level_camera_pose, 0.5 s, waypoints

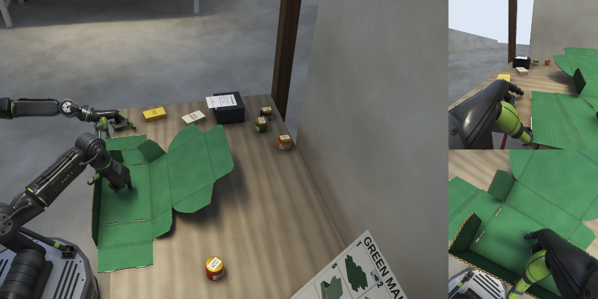R -361 951 888, -43 90 10, 90 41 16, 79, tips 11 -20 119, 22 110 123, 5 40 64, -9 37 59, -21 38 54. L -386 981 1191, 59 66 -46, -77 31 -55, 68, tips 11 16 121, 17 -94 127, 6 -40 64, -9 -38 58, -21 -37 55. Base. Camera 989, 0 67 75, 100 -1 0
R410738472457590510590541516079t500500500i500500500m500500500r500500500l500500500 L404745548559566454423531445068t500500500i500500500m500500500r500500500l500500500 B500500500

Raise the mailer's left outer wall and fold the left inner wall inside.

R409740471454588509589544515065t502505502i501503499r499500501l501499501 L407741545544569442416509446067t511499501r500500501l501500500
